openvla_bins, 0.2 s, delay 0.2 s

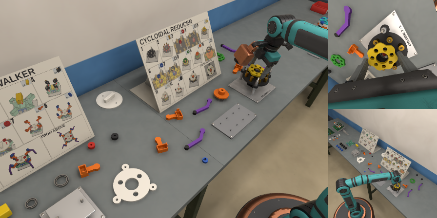R 417 -178 1165, -13 61 78, 36 76 -54, 77. Base. Camera 741, 7 -72 -69

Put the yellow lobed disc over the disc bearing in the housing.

128 130 128 124 132 124 156 128 128 128
